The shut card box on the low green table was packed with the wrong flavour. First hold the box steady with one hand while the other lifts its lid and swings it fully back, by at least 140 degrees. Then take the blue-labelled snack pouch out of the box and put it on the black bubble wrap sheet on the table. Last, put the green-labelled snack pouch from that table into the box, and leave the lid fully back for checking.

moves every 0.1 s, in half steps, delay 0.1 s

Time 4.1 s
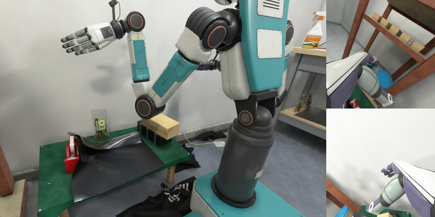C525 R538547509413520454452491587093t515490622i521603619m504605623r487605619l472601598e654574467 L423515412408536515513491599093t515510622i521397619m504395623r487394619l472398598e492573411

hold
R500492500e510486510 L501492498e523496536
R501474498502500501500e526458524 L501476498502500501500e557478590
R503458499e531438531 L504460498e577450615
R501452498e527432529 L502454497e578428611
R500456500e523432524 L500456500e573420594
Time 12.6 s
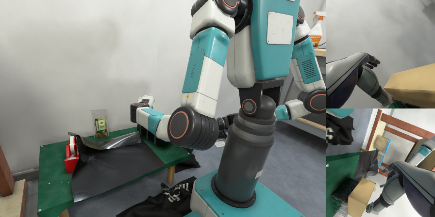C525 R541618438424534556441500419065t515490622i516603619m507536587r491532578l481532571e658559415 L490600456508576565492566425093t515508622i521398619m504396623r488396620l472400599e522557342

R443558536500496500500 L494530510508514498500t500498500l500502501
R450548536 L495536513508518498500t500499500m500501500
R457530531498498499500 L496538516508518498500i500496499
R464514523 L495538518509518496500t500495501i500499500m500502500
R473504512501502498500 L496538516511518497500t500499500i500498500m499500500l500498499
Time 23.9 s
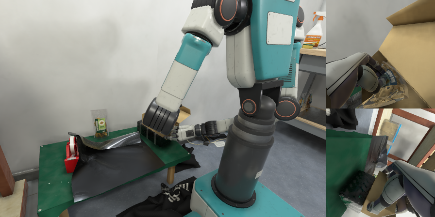C525 R520632451435534568428500431058t515493622i516600620m507533570r492528565l484531556e629567411 L497628476491599512558515420006t516463619i523441622m507441621r492472564l483469556e503564371

hold
Li499509497m499509497
Lt502483494i499511497m499511497
Lt502483493
Lm500510496
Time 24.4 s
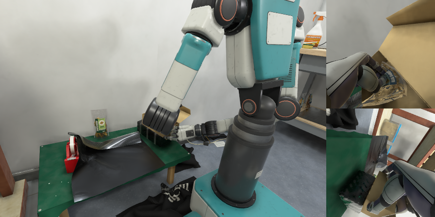C525 R520632451435534568428500431058t515493622i516600620m507533570r492528565l484531556e629567411 L497628476491599512558515420004t516462620i523443622m506443622r492471564l483469556e503564371

Lt502481492i498511496m500512495
hold
Lt502480492
hold
L501500498
Rt501516502i499492502 L500488500
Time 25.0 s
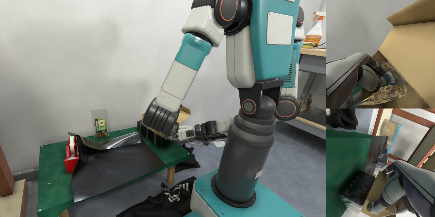C525 R520632451435534568428500431058t515493622i516600620m507533570r492528565l484531556e629567411 L497628476491599512558515420003t515463621i523445621m508444623r492471564l483469556e503564371

L500474500
L500464500
L500458500m497512494
L500446500
L500432500
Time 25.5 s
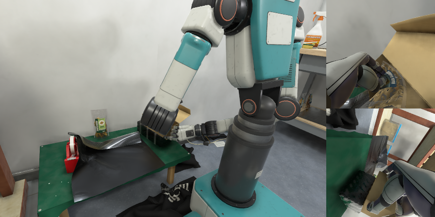C525 R520632451435534568428500431058t515494622i515600620m507533570r492528565l484531556e629567411 L497621476492599512558515420003t515463621i523445621m507445623r492471564l483469556e501563370

L500426500t503479491e475486500
L500426500
L500440500m501511495
L500458500
L500478500i498510496
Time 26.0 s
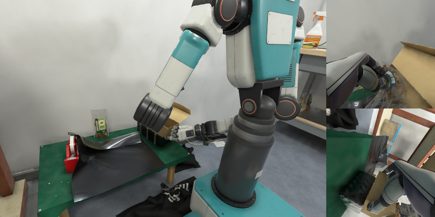C525 R520632451435534568428500431058t515494622i515600620m507533570r492528565l484531556e629567411 L497602476492599512558515420003t515463622i523445621m505446622r492471564l483469556e496560370

L500492500t502478490
hold
hold
hold
Lt503478490
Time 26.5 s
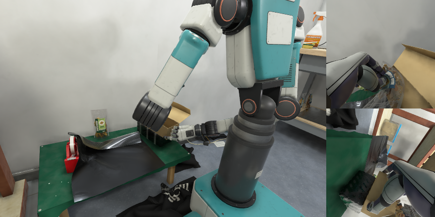C525 R520632451435534568428500431058t515494622i515600620m507533570r492528565l484531556e629567411 L497599476492599512558514420003t515463622i523446621m507445623r492471564l483469556e495560370

hold
hold
L492498486503502502500
L477496468507506504500
L461496448514508508500
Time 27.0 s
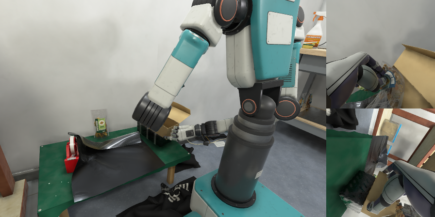C525 R520632451435534568428500431058t515494622i515600620m507533570r492528565l484531556e629567411 L496599475491599513558516420003t515463622i523446621m507446623r492471564l483469556e495559368

L446496433518510513500e465434404
L440498423520512514500e468420399
Rt500516501i501492502 L439502422521512512500e483420403
L446522426517512510500e507442423
L452550434509512508500
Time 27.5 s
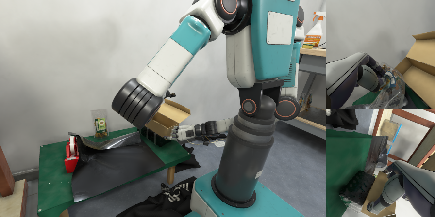C525 R520632451435534568428500431058t515494622i515600620m507533570r492528565l484531556e629567411 L481599458484594530547534419002t516464622i523446621m507446623r492471564l483469556e487541344

L462574446502510504500
L470584455500508500500
L473588462498506499500
L473588462498506499500
L478580467497506498500
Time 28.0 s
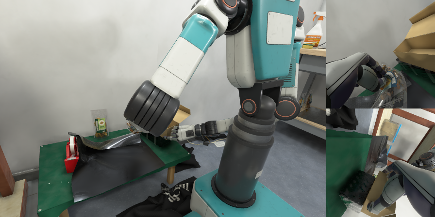C525 R520632451435534568428500431058t515494622i516601620m507533570r492528565l484531556e629567411 L471618443484592535538539416002t516464622i523446621m507447622r492471564l483469556e498543336

L484568475494504499500
L489554487494502499500
L493544492492502498500
L497538498490500497500
L498540499489500496500
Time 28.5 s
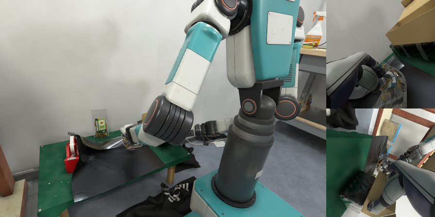C525 R520632451435534568428500431058t515494622i516601619m507533570r492528565l484531556e629567411 L467637437488594531535534413002t516464622i523446621m507447622r492471564l483469556e505551341

L500538500489500496500
L497534501490500497500
L499520502492500498500
L498506499
hold
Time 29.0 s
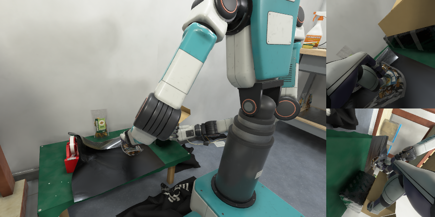C525 R520632451435534568428500431058t515494622i516601619m507533570r492528565l484531556e629567411 L466646437491597522536524410002t516464622i523446621m507447622r492471564l483469556e499552347

hold
hold
L500502500t501479490i499509497m499508495l500500501
Lt500492496i500498501m499497499r499500503l500499504
Lt499509499i500484502m500483501r499499511l500501508
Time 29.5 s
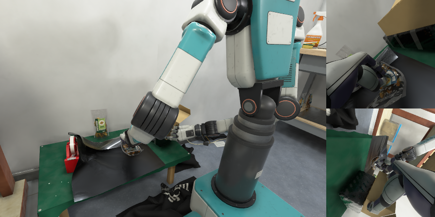C525 R520632451435534568428500431058t515494622i516601619m507533570r492528565l484531556e629567411 L466646437491597522536524410002t516464622i523446621m507447622r492471564l483469556e498552347

Lt499518500i501480502m500478501r499499508l500499509
Lt498521501i500482501m500478501r500499505l500500506
Lt498519501i500488499m500489500r500499503
Lt498516501m500494500r500499503l500499502
Lt498514500i500497499m500499500r500499503l500499502
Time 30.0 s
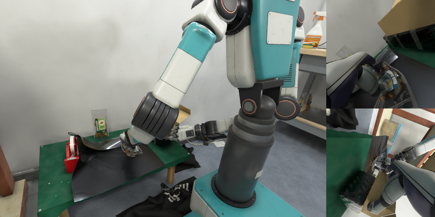C525 R520632451435534568428500431058t515494622i516601619m507533570r492528565l484531556e629567411 L466646437491597522536524410039t516478621i524424623m506422623r492470574l482469565e498552347

Lt499507501i500504500m500501500r500499503l500499505
Lt500495500i499508500m500506499r500500499l501500502
Lt501484498i499512499m500510498r500501496l501501497
Lt501482496i499512498m499511497l501501496
Lt500488497r500501496l501501496
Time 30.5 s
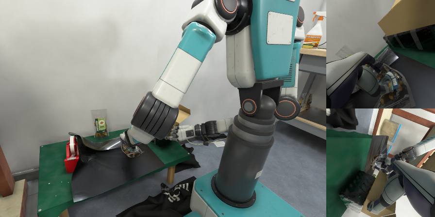C525 R520632451435534568428500431058t515494622i516601619m507533570r492528565l484531556e629567411 L466646437491597522536524410033t516477621i523429623m506427622r492469576l483468568e498552347

L500498500t500494499i500505500m500505500r500501497l501500497
L502480501t499501501i500499501m500501501l501500499
L501460503t499510503i501491502m501492502r500500502l500500502
L497442501503500499500t498517503i501484501m500486502e455454479
L497434501t499517502i501485500m500487501r500499503e450446479
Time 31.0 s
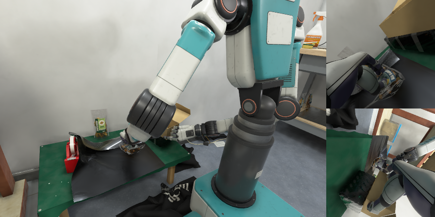C525 R520632451435534568428500431058t515494622i516601619m507533570r492528565l484531556e629567411 L466642437491597522536524410022t516470620i523434622m506432622r492470573l483469564e495548345

L490430506503502502500t499514501i500491500r500499503l500500503e461452480
L479430513510504503500t499508500e475462483
Rt501515502 L460428521516508504500r499499502l499498505e493478484
L447426530521510507500e512500486
L440426533525510509500t499499500l500499502e523516492
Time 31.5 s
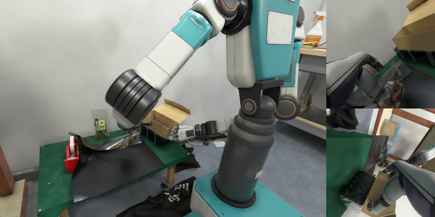C525 R520632451434534568428500431058t515494622i516601619m507533570r492528565l484531556e629567411 L461623440490595530533531411057t516491622i524419623m506419623r492469577l483469568e486537340

L437426534527510509500t499497500e523524504
L431436537522510506500t499497499l500500501e505522519
L425448543515512506500t499496499
L418464548507512504500
L413480552500512500500t499497500
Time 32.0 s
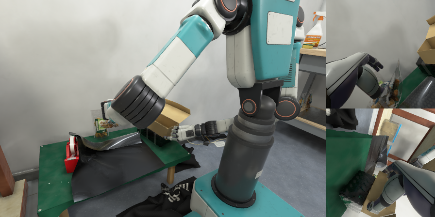C525 R520632451435534568428500431058t515494622i516601620m507533570r492528565l484531556e629567411 L443605451488586550521551417054t515488622i524419623m506419623r491468578l482468570e487541344

L413490552494512499500
L415492549491510500500
L433492538494508499500
L453494526496506500500
L476498514t501500500
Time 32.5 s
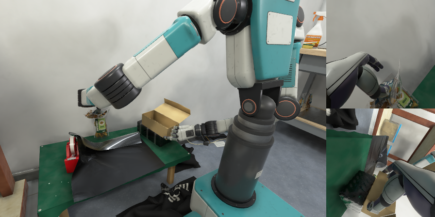C525 R520632451435534568428500431058t515494622i516601620m507533570r492528565l484531556e629567411 L420602464494588547512548413051t514486622i524419623m506419623r491468578l481468570e471539365

L491498504
L500498500t501501501
hold
L500498500
hold
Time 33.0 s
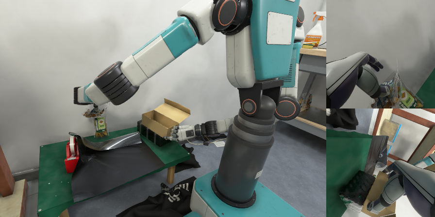C525 R520632451435534568428500431058t515494622i516601620m507533570r492528565l484531556e629567411 L417601466494588547511547412052t516486622i524419623m506419623r491468578l481468570e470538368

Lt499500500
hold
hold
hold
Lt499500499
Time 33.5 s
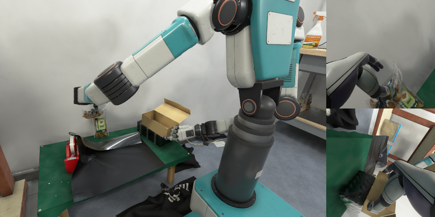C525 R520632451435534568428500431058t515494622i516601620m507533570r492528565l484531556e629567411 L417601466494588547511547412052t516486622i524419623m506419623r491468578l481468570e470538368

hold
Lt499500499
Lt499500500
hold
hold
